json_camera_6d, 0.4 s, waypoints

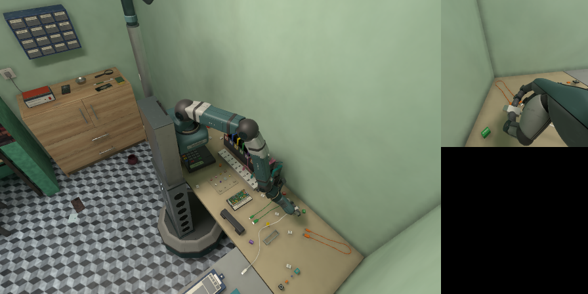R 416 342 1269, 68 34 65, 27 70 -66, 4, tips 19 33 106, 22 59 108, 7 45 62. Base. Camera 1249, 1 -69 -73
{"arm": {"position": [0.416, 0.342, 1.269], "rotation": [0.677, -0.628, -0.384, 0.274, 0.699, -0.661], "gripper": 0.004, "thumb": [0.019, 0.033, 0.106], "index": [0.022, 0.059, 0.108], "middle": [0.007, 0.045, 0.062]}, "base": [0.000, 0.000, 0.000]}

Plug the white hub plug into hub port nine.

{"arm": {"position": [0.367, 0.310, 1.161], "rotation": [0.766, -0.561, -0.314, 0.240, 0.702, -0.670], "gripper": 0.000, "thumb": [0.021, 0.057, 0.091], "index": [0.023, 0.037, 0.091], "middle": [0.007, 0.045, 0.062]}, "base": [0.000, 0.000, 0.001]}
